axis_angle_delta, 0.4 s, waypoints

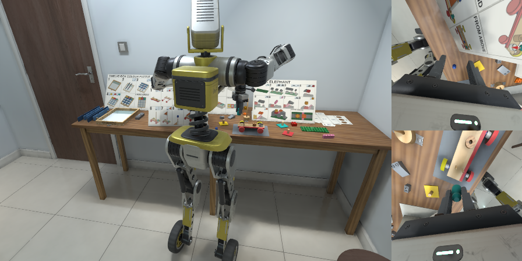R 418 -68 133, 0 0 -100, -64 -77 0, 22. L 377 157 140, 0 0 -100, 96 -28 0, 51. Base. Camera -889 -400 643, 81 40 -44, 43 -90 -3

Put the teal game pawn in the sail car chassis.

right position: 3.2 -10.8 -0.2; rotation: 0.01 0.01 -1.00 28.6; gripper: 0.0
left position: 0.0 0.0 0.0; rotation: 0.95 -0.29 0.11 0.1
base: 0.0 0.0 0.0
